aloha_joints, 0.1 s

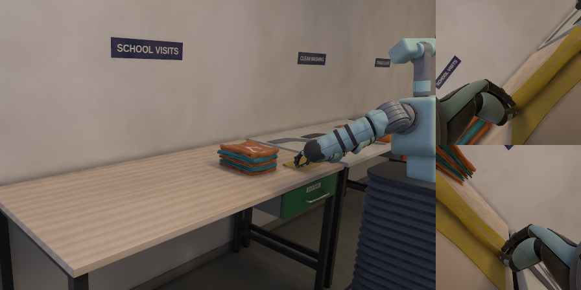R joints 57 50 -80 114 10 -88 126, 529 -129 821, 51 2 -86, 86 2 51, 3, tips 13 34 102, 18 49 104, 4 50 104. L joints 54 43 -77 114 14 -98 127, 518 105 821, 51 2 -86, -86 -3 -51, 1, tips 13 -34 103, 18 -48 104, 3 -48 104. Torso joints 225. Base. Camera -406 1681 1336, 67 -71 -24, -72 -69 5
[0.950, 0.751, -1.348, 1.982, 0.251, -1.713, 2.217, 0.02, 0.013, -0.034, 0.103, 0.018, -0.048, 0.104, 0.003, -0.048, 0.104, 0.987, 0.865, -1.396, 1.989, 0.181, -1.527, 2.201, 0.04, 0.013, 0.034, 0.102, 0.018, 0.049, 0.104, 0.004, 0.050, 0.104, 0.225, 0.000, 0.000, 0.000]

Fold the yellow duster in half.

[0.952, 0.754, -1.341, 1.989, 0.271, -1.716, 2.208, 0.31, 0.012, -0.021, 0.105, 0.018, -0.058, 0.105, 0.003, -0.057, 0.105, 0.991, 0.868, -1.391, 1.995, 0.201, -1.530, 2.191, 0.31, 0.012, 0.020, 0.105, 0.018, 0.058, 0.106, 0.004, 0.058, 0.105, 0.225, 0.000, 0.000, 0.000]
